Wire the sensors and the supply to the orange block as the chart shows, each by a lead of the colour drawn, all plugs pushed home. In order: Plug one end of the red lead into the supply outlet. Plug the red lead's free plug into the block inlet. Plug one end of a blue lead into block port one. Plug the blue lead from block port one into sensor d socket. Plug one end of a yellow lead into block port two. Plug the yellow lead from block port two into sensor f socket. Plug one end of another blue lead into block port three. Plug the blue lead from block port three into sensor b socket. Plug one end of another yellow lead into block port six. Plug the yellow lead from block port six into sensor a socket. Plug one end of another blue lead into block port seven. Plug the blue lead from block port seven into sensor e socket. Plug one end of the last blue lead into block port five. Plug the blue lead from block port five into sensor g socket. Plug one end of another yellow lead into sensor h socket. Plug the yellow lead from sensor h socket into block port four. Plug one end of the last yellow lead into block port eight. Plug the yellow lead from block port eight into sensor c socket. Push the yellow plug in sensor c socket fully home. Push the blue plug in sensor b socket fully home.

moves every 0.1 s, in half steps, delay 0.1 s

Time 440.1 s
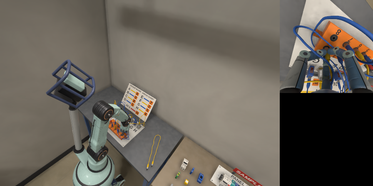C539 R488779437494598516424485564006t500492642i510505643m488506645e460647386

R500516502
R500516500
R498518500
R498518502
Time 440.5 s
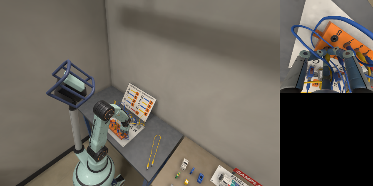C539 R488779437494598517425485564005t500493642i510505642m488506644e460647386

R498514502
R498512502
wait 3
R498508502t500521486i471484477m533483473
R498504502t500508495i484491490m520490487
R498502502t500492502i502501501m501501499
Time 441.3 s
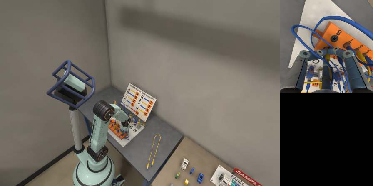C539 R488779437494598516424485564006t500492643i510505643m487505645e460647386

R500500502t500487504i508506504m494505502
R500498500t500487504i509507504m494507502
R500494500i509507504m494507502
R500484500t500498500i504502501m495505501
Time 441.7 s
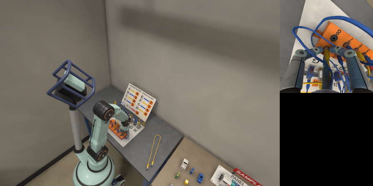C539 R488778438494599516425485564027t500478647i518511647m482510646e460647385

R500474500i501500500m496504501
R500460502t500501500i499499500
R500448502
R500446500m499501500
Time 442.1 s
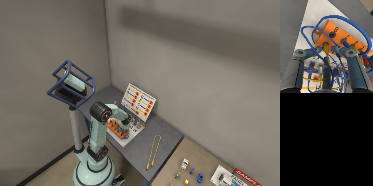C539 R488770438494599516425485564029t500478647i519511647m479513647e455645379

R500452500m500501500
R500472500m501500500
Rm502499500
hold
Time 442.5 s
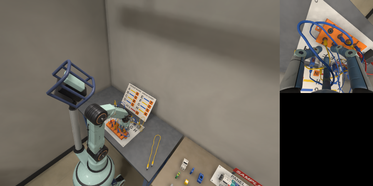C539 R488763438494599516425485564029t500478647i519511647m479513647e452644375

Rm502499500
hold
Rt500495500i504503500m497502500
R498498500t500483500i515509500m484509499
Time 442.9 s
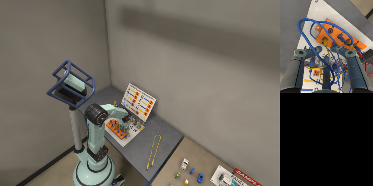C539 R488763438494599516425485564028t500478647i519511647m480512647e452644375

R498496500t500472500i524514500m471517498
R500494500m471517497
R500494500m477514496
R500492500i505503499m492505498
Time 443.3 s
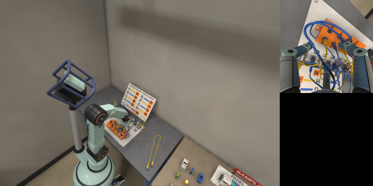C539 R488762438494599516425485564087t500451647i541524647m450529645e451644374

R500490500m504498501
R500486500m508495503
R500484500m508495503
R500482500m506496502
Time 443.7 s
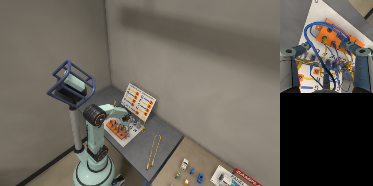C539 R488759438494599516425485564086t500450647i543525647m454526647e450644373

R500480500m505497501
R500478500m503498500
R500478500
R500474500m499501499
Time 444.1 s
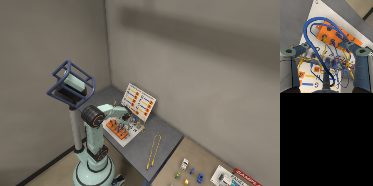C539 R488754438494599516425485564082t500450647i543525647m459523647e448644370

R500470500m498502499
R500470502
R500470502m498501500
R500472500
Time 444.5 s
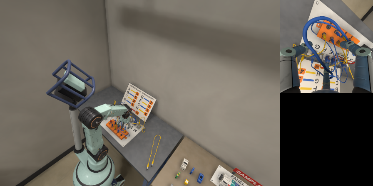C539 R488748438494599516425485564084t500450647i543525647m457525646e445644367

R500474500
R500478500
R500480500
hold
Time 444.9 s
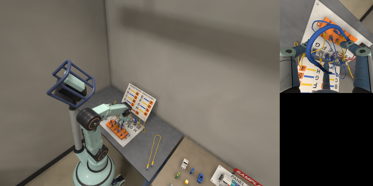C539 R488743438495599516425485564084t500450647i543525647m456525647e444644365

R500498500
hold
hold
hold
hold
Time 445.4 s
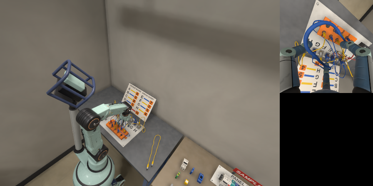C539 R488742438494599516425485564084t500450647i543525647m456525647e444644365

hold
hold
hold
hold
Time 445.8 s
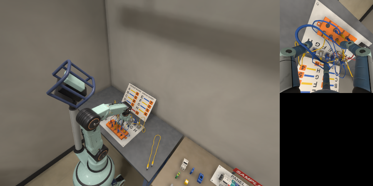C539 R488742438494599516425485564084t500450647i543525647m456525647e444644365

hold
hold
hold
hold
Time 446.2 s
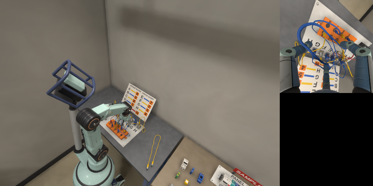C539 R488742438494599516425485564084t500450647i543525647m456525647e444644365

hold
R506498501t500492500i508505500m493505500
R514496501t500485500i513508500m487508500
R524496500i512507500
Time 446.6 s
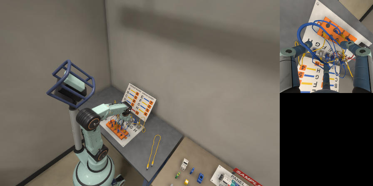C539 R489742438494599516425485564093t500445647i547527647m453527647e444644365

R532494502
R540492503
R546490503
R548490503
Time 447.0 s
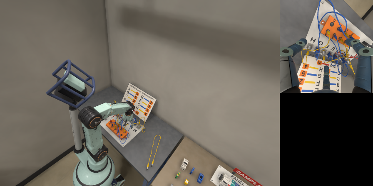C539 R496740438494599516425485564114t500435647i556532647m444533647e447644370

R546490503
R542492502
R536494503
R526494503
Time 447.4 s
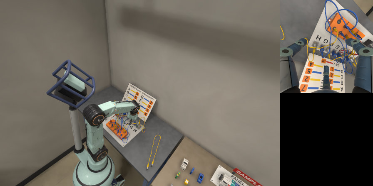C539 R506739439494599516425485564114t500435647i556533647m444533647e451644375

R516496501
R508498499
hold
hold
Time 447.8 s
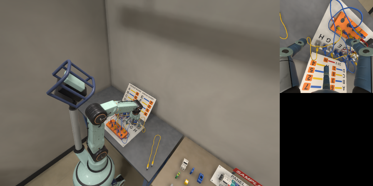C539 R509738439494599516425485564114t500435647i556533647m444533647e452644376

hold
R505500495481520505500t500514500i490494500m510494500
R512500488462540509500
R526502478456546508500i490494500m510494500
R538504462458544504500i490494500m510494500
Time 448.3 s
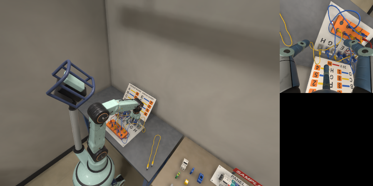C539 R511738436492600499439496579094t500447647i548528647m452528647e458646382

R552506440459542503500i490494500m510494500
R565510425461538501500t500503500i490494500m510494500
R573514416462536499500t500506500i490494500m511494500
R575516414464532495500t500511500i489494500m511494500
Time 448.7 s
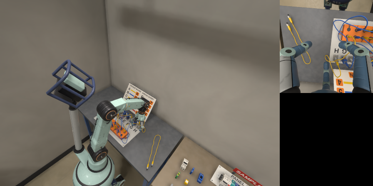C539 R523739422486595473466521592074t500450647i537521647m463521647e469650389

R575516412467530494500t500512500i489494500m511494500
R575516412469528494500t500512500i489494500m511494500
R575520412467526494500t500513500i490494500m510494500
R573528414467526492500t500513500i495497500m505497500
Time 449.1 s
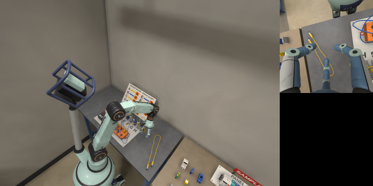C539 R540742402481587455489544589045t500464647i524514647m476514647e483657393

R568546419467526490500
R560562430467522490500t500509497i487493495m513493495
R549580442467520490500t500505500i498499500m502499500
R539592456470518488500t500510496i488493494m512493494
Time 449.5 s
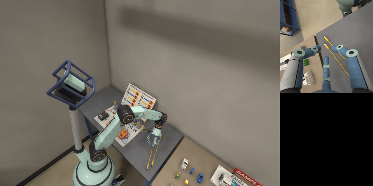C539 R554753385475575439509565576023t500477646i516509645m485509645e500668395

R529598467474516489500t500500501i504502502m496502502
R519596475477514490500
R509578483487508494500
R502558488
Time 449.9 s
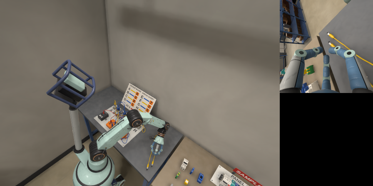C539 R560773378472565429523576560023t500479646i517510646m484510646e512682399

R499538494
R499526496
R498512500
R498504500
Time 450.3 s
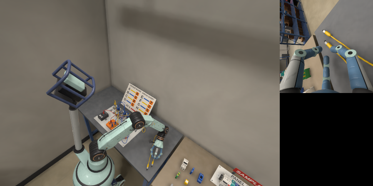C539 R560781376472564429523577560026t500479646i518510647m482510647e514685399

hold
R500500500
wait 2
R494508489
R490514476
